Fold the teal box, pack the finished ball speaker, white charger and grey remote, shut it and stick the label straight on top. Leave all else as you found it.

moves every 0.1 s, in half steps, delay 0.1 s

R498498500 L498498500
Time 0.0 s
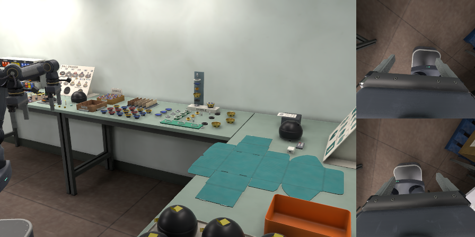C517 R320612592500600500505500400110e252579562 L324620686500600500505500400110e249581700

R498496500 L498496500
R498492500e500492500 L498492500e502492500
R498482500e500482500 L498482500e500482500
R498474500e500472500 L498474500e500472500
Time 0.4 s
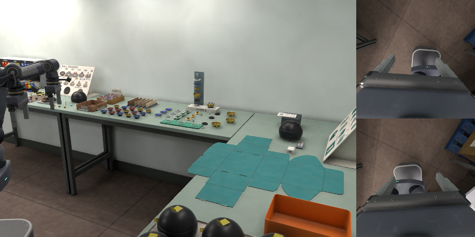C517 R320611592500600500505500400110e252578562 L324618686500600500505500400110e250580700

R498466500e500466500 L498466500e500466500
R498458500e500460500 L498458500e502460500
R498450500e502458500 L498450500e502458498
R498444500e504458503 L498444500e505458497
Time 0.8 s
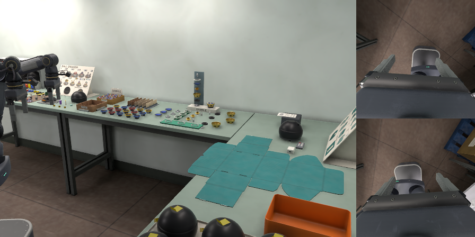C517 R320603592500600500505500400110e252571562 L324611686500600500505500400110e249573700

R498450500e502458502 L498450500e502458498
R498456502e500458502 L498456500e502458500
R498458500e500458500 L498458500e500458500
R498456500e500458500 L498456502e500458500
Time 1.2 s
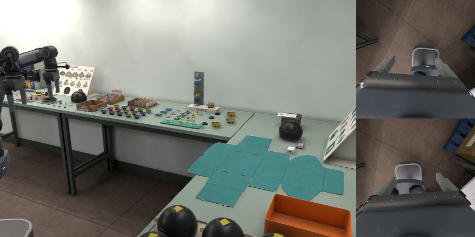C517 R320594592500600500505500400110e253562562 L324601686500600500505500400110e250564700

R498456500e500458500 L498456500e500458500
R498458500e500458500 L498458500e500458500
R498458500e500458500 L498458500e500458500
R498456500e500458500 L498456500e502458500
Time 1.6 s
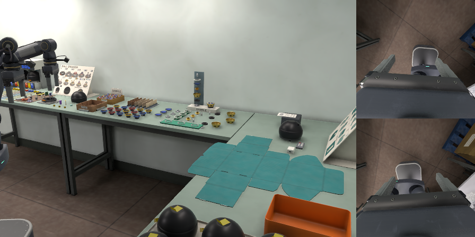C517 R320583592500600500505500400110e253553562 L324591686500600500505500400110e250555700

R496456499e500458500 L498456500e500458500
R496460499e500460500 L498460500e500458500
R498458500e502460500 L498458500e500460500
R498458500e502460500 L498458500e500460500
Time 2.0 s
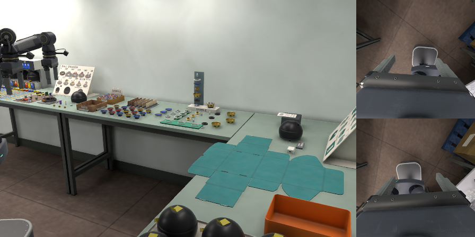C517 R320574592500600500505500400110e253544562 L324582686500600500505500400110e250546700

R498456500e502460500 L498456500e500458500
R498458500e500458500 L496458499e500458500
R498458500e500458502 L496458499e500458500
R498456502e500458500 L498456500e502458500
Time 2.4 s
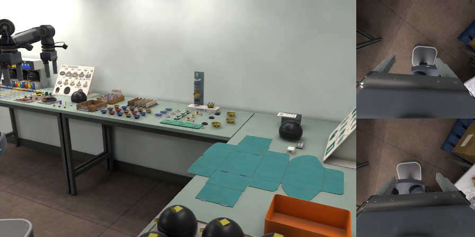C517 R320565592500600500505500400110e253535562 L324573686500600500505500400110e250537700

R498456502e502458500 L498456500e502458500
R498458500e500458500 L498456500e500458500
R496456499e500458500 L498456500e500458498
R496458499e500458500 L498458500e500458500
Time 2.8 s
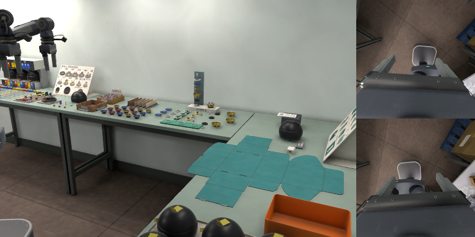C517 R320557592500600500505500400110e253525562 L324565686500600500505500400110e250528700

R498458500e500458500 L498458500e500458500
R498458500e502458500 L498456502e500458500
R498458500e502460500 L496458499e500460500
R498458500e500458500 L496458499e500460500
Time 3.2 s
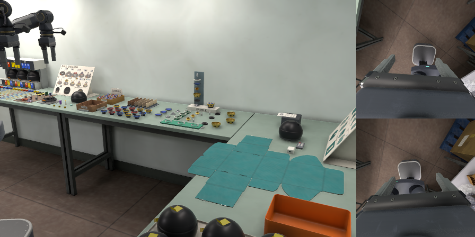C517 R320547592500600500505500400110e253516562 L324554686500600500505500400110e250518700

R498462500e498458500 L498462500e500458500
R496472499e496460497 L498472500e500460502
R496480499e498472498 L498480500e500472502
R498488500e502488500 L498488500e500488500
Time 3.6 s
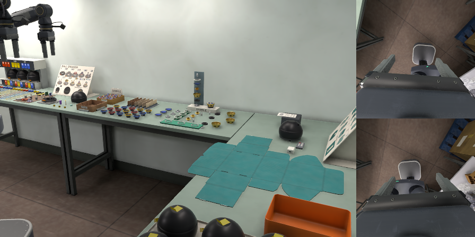C517 R320540592500600500505500400110e252507562 L324547686500600500505500400110e249509700

R498494500
hold
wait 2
B502501499
B506502498
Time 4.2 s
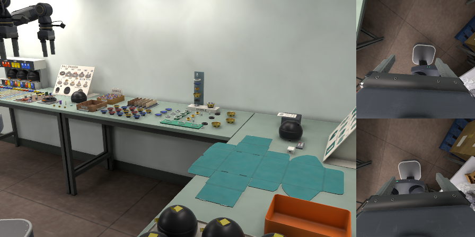C517 R320539592500600500505500400110e252506561 L324547686500600500505500400110e249508700

B512504497
B517506496
B522507495
L498498502 B527508494
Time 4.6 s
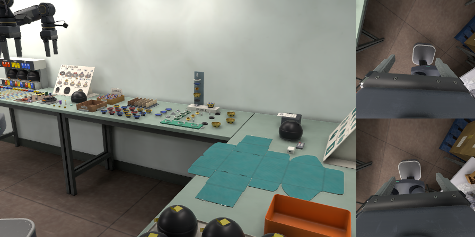C517 R324539593500600500504500400110e256506563 L329547687500600500504500400110e255508702

B532510493
B536512491
B541513490
B544514489
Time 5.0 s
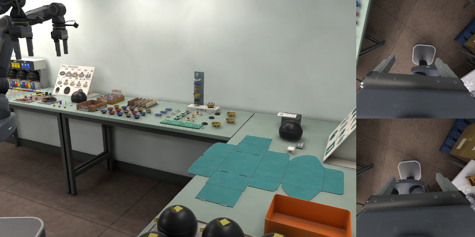C517 R336539595500600500502500400110e268506567 L343547689500600500502500400110e269508706

B548515488
B552516488
B557518487
B559519486
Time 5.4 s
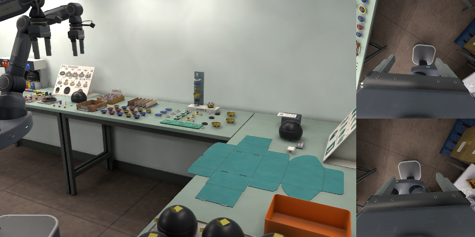C517 R355539598500600500499500400110e286506572 L365546692500600500499500400110e292508711

B561520485
B564520484
B567521483
B568521484
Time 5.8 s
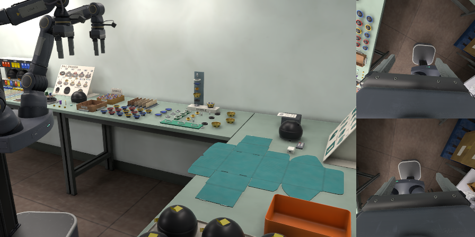C517 R377539601500600500495500400110e310506579 L390547695500600500495500400110e322508717

B571522483
B571522483
B571523483
B571522483
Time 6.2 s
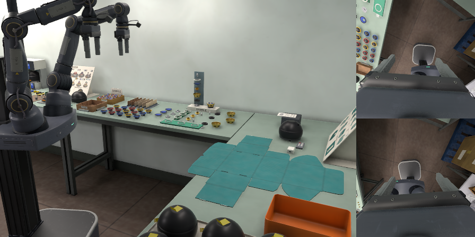C517 R409539604500600500489500401110e337506585 L428547696500600500489500401110e356508722

B573523482
B571522483
B570522483
B570522483
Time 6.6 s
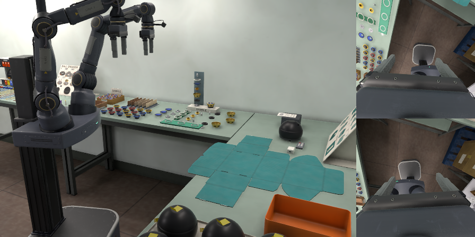C517 R434539605500600500485500401110e365506589 L457547696500600500484500401110e391508726

B566521484
B566520484
B564520485
B562520485
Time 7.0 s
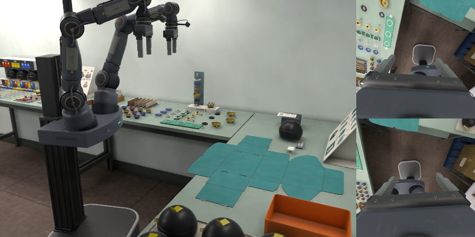C517 R465539604500600500479500402110e391506592 L493547694500600500479500402110e425508727

B559519486
B556517486
B552516487
B547515488
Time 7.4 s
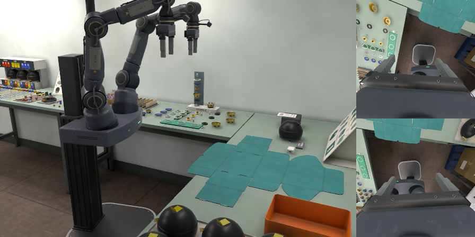C517 R486539603500600500475500403110e415506594 L518547692500600500475500403110e454508727

B542514490
B540513491
B535511492
B530510493
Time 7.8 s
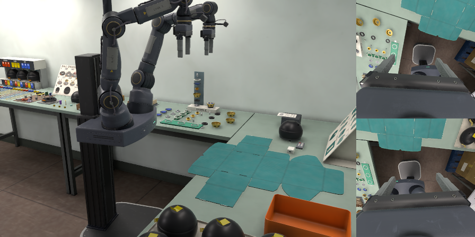C517 R504539601500600500472500404110e432506594 L539546688500600500472500404110e476508726

B526508493
B520506495
B515505496
B510504498
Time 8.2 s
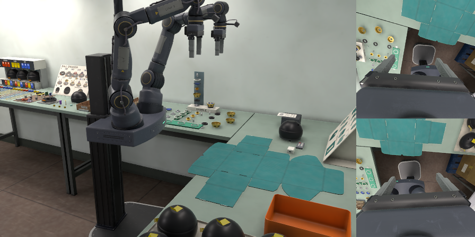C517 R517539599500600500470500405110e443506594 L554547686500600500470500405110e489508725

B505502499
hold
hold
R505514497 L494512497500500498460
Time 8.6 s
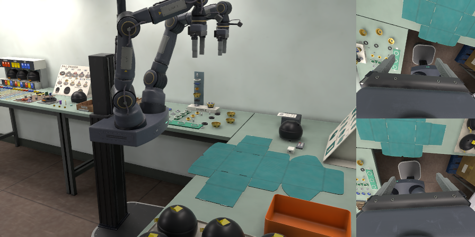C517 R520539599500600500470500405110e446506594 L557547686500600500469500405110e492508725

R515532495 L493530493503500494460
R528556493500502500500 L488552488506500491460
R536574491500504500500 L483570482506500489500
R543588488500504500500 L479582480507500487460
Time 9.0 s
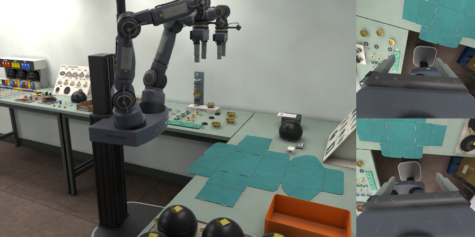C517 R523546598500600500469500405110e447506594 L556553684503600502470503405109e490507727

R543590486500504498500 L479584480507500485460
R545592488500504498500 L478590477507502485460
R543590488 L478588477507502485460
R545590488498504500500 L479588480507500485460
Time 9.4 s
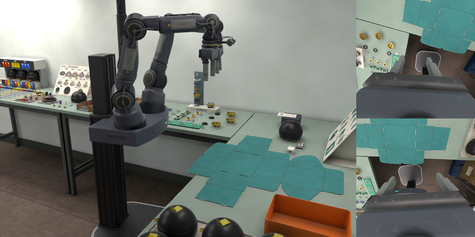C517 R533565595500600500466500406110e455508594 L552572679514599508470512405051e487506728

R545592486 L480588478507500485463
R545590488500504498500 L480586478507500485500
R543590488 L478586477507500485500
R543590488500504498500 L477588479507500485500
